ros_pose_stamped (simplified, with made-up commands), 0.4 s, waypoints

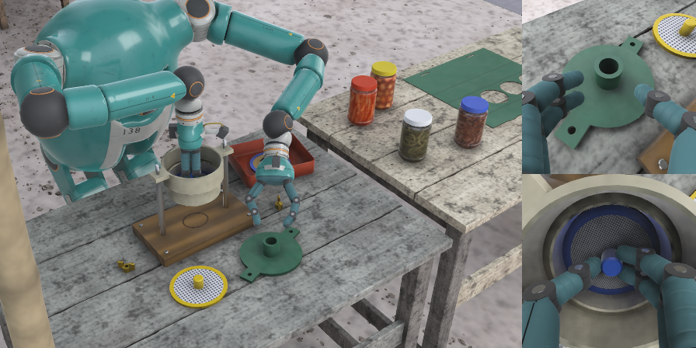R 429 -82 157, 0 1 -100, 72 -70 0, 13, tips 0 -15 146, 12 15 147, -12 15 147. L 587 13 64, 53 -62 -58, -76 -65 0, 50, tips 0 35 145, 12 -33 147, -12 -33 147. Base. Camera 1465 -918 1110, -57 58 -58, 71 71 1
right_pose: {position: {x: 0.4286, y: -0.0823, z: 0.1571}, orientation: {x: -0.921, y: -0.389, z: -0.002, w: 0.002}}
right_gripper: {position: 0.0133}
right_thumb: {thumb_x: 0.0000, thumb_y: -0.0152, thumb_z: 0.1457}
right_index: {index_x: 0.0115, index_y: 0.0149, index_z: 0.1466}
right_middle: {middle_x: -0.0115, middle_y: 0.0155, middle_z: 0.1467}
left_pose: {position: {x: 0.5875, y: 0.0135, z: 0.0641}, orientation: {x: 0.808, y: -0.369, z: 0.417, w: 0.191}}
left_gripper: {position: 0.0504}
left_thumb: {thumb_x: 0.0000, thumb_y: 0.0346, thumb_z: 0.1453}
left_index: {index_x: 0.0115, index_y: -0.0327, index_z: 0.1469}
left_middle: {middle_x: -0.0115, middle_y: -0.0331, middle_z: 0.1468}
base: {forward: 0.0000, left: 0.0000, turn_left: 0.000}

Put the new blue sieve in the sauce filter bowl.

right_pose: {position: {x: 0.4285, y: -0.0823, z: 0.1543}, orientation: {x: -0.921, y: -0.389, z: -0.003, w: 0.002}}
right_gripper: {position: 0.0000}
right_thumb: {thumb_x: 0.0000, thumb_y: -0.0104, thumb_z: 0.1440}
right_index: {index_x: 0.0115, index_y: 0.0119, index_z: 0.1455}
right_middle: {middle_x: -0.0115, middle_y: 0.0120, middle_z: 0.1457}
left_pose: {position: {x: 0.5897, y: 0.0110, z: 0.0618}, orientation: {x: 0.808, y: -0.369, z: 0.417, w: 0.191}}
left_thumb: {thumb_x: 0.0000, thumb_y: 0.0347, thumb_z: 0.1452}
left_index: {index_x: 0.0115, index_y: -0.0328, index_z: 0.1468}
left_middle: {middle_x: -0.0115, middle_y: -0.0332, middle_z: 0.1468}
